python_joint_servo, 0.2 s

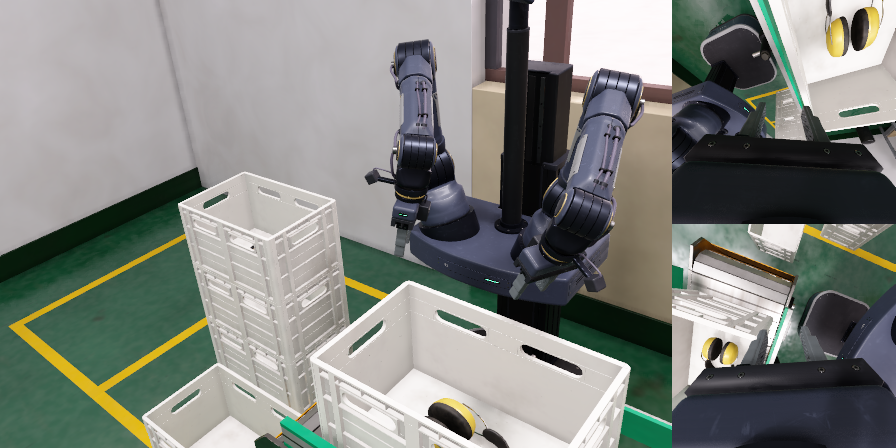R joints -56 32 -25 91 -15 73 104, 418 -26 966, 8 -17 -98, -91 -41 0, 47. L joints -5 20 -24 84 11 87 46, 433 280 976, -13 -44 -89, 91 -41 7, 51. Torso joints 419. Camera 1352 714 1681, -62 -62 -48, -67 74 -10
right.servo_j([-0.982, 0.558, -0.433, 1.594, -0.260, 1.269, 1.820])
right.gripper.move(0.047)
left.servo_j([-0.083, 0.345, -0.425, 1.465, 0.199, 1.524, 0.798])
left.gripper.move(0.051)
torso.move(0.419)

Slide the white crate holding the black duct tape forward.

right.servo_j([-0.917, 0.412, -0.432, 1.758, -0.300, 1.185, 1.642])
left.servo_j([-0.182, 0.321, -0.370, 1.554, 0.162, 1.466, 0.812])
left.gripper.move(0.056)
